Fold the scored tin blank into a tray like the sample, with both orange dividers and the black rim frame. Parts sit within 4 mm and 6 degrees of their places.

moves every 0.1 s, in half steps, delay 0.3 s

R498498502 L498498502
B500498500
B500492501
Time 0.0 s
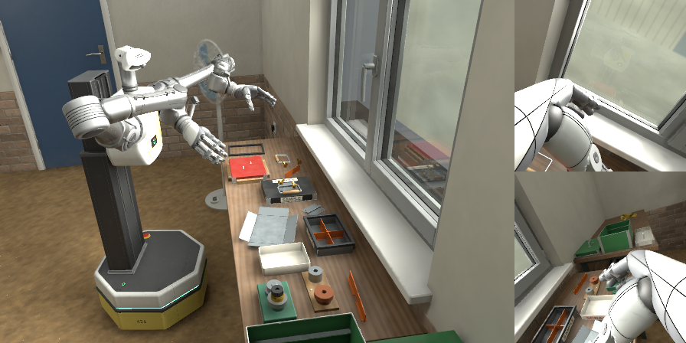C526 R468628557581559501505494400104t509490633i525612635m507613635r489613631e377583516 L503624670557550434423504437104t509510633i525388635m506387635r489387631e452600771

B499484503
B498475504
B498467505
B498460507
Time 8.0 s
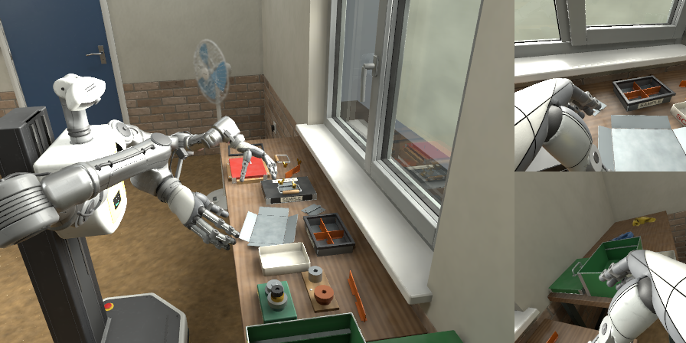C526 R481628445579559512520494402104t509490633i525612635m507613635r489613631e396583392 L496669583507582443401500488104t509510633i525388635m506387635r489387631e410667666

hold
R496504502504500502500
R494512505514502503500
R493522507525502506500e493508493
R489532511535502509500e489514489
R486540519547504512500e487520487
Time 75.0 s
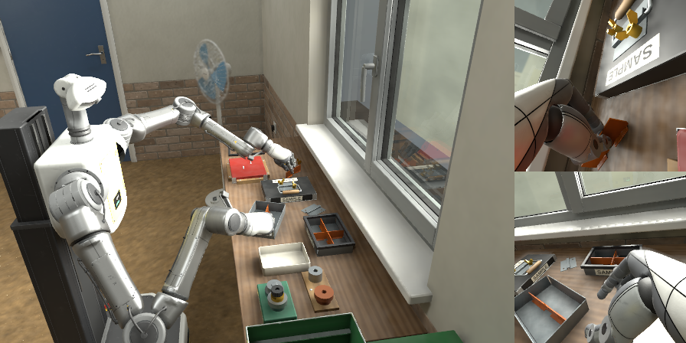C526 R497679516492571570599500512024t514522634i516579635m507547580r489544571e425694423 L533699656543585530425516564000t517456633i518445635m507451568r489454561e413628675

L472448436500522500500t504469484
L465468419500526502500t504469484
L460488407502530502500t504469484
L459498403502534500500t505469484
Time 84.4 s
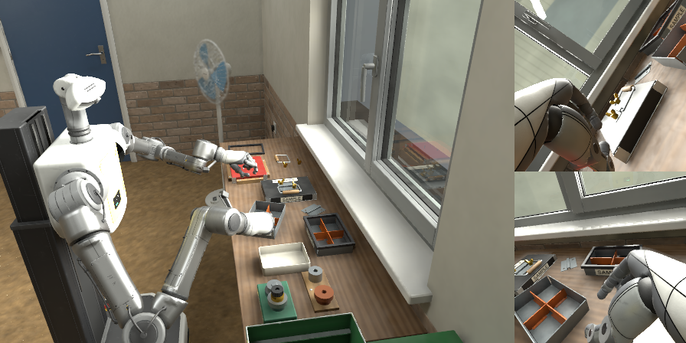C526 R497679516492570570599500512024t514522634i516579635m507547580r489544571e425694423 L489688628556581519418549530009t517468622i518431623m507453580r489456571e369675675

L495498559488462503500
L497498558488462503500
L497500558488464503500
L495500559488464503500
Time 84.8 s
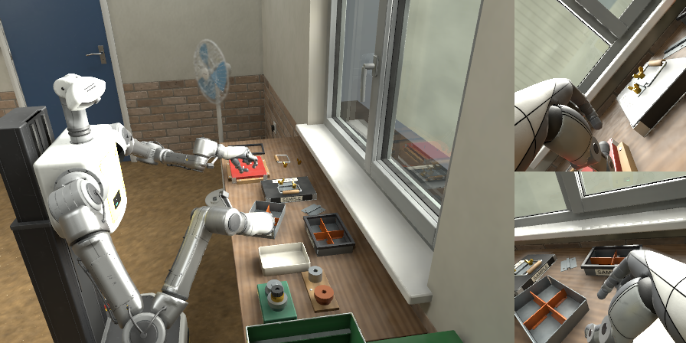C526 R497679516492570570599500512024t514522634i516579635m507547580r489544571e425694423 L488688641548584525413549502009t517468622i518431623m507453580r489456571e368679673

L495498559488464505500
L497498556488464505500e524504494
L497498558488464503500e526502494
L495498559488464503500e525504492
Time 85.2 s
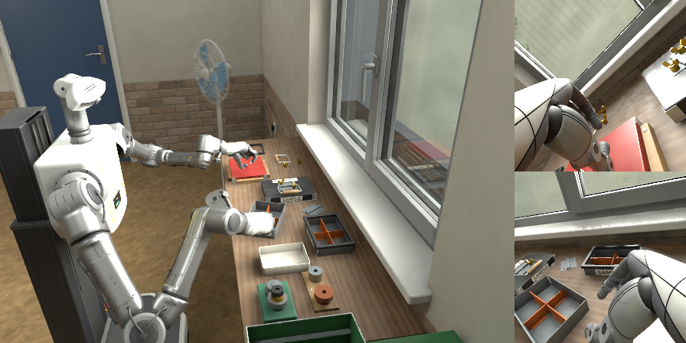C526 R497679516492570570599500512024t514522634i516579635m507547580r489544571e425694423 L487688653540587528414546477009t517468622i518431623m507453580r489456571e370682671

L495498559488464503500e529504491
L497496558488464503500e534502493
L497498558488464503500
L495498559488464503500
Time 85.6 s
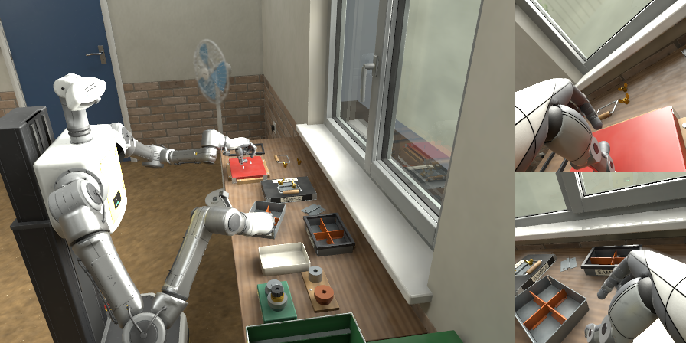C526 R497679516492571570599500512024t514522634i516579635m507547580r489544571e425694423 L486688666530591528423541451009t517468622i518431623m507453580r489456571e374683670

L495498559488464505500
L497496560488464505500
L497498560488464503500
L495498559488464503500e538486497
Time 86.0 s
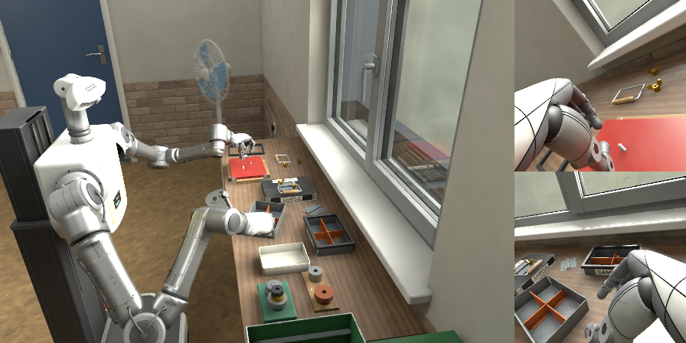C526 R497679516492571570599500512024t514522634i516579635m507547580r489544571e425694423 L484688681520595526441532426009t517468622i518431623m507453580r489456571e380684668

L495496559488464503500
L495496561488464503500
L495498561488464503500
L495498561488464503500
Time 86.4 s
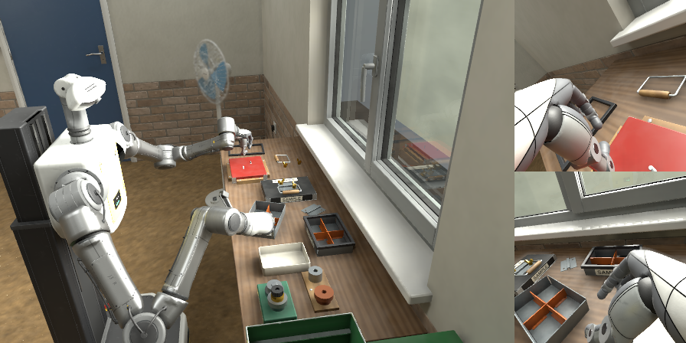C526 R497679516492571570599500512024t514522634i516579635m507547580r489544571e425694423 L483688694511597520462523410009t517468622i518431623m507453580r489456571e387682667

L495496561488466503500
L495500559488466503500
L495504555490468503500
L496516543492474503500
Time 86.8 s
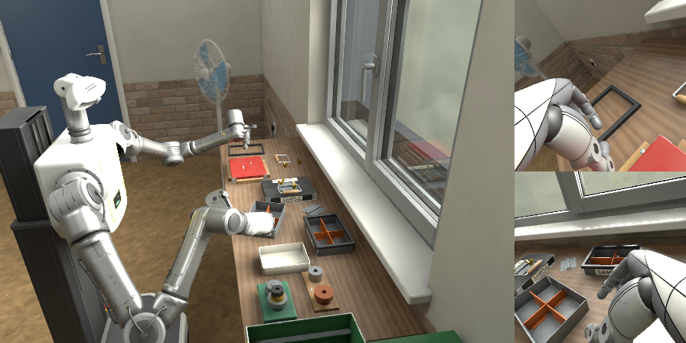C526 R497679516492571570599500512024t514522634i516579635m507547580r489544571e425694423 L482688708504599512487513402009t517468622i518431623m507453580r489456571e396678666

L496534526496484502500e518492496
L499534512498492500500
L498516502500498500500
hold
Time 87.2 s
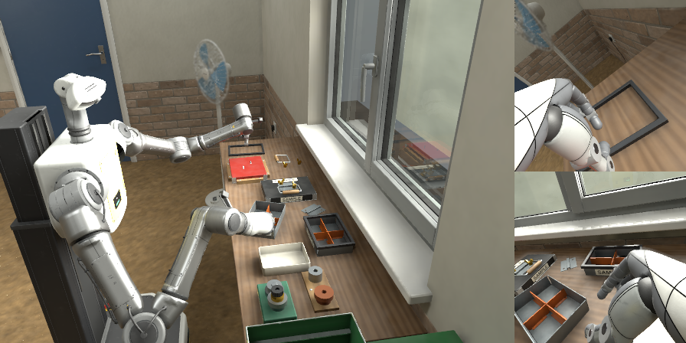C526 R497679516492571570599500512024t514522634i516579635m507547580r489544571e425694423 L481690719500600504511504401009t517468622i518431623m507453580r489456571e405673666

hold
hold
hold
hold
